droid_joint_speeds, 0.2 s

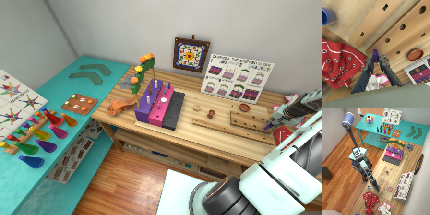R joints 38 53 5 86 -5 26 -2, 560 -363 82, 24 -14 -96, 50 87 0, 15. Torso joints 442. Base. Camera -8 158 751, 59 19 -79, 30 -95 0

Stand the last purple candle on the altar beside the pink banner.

[0.00, -0.09, 0.01, 0.02, 0.01, 0.07, 0.00, 1.00, 0.000, 0.000, 0.000, 0.00]
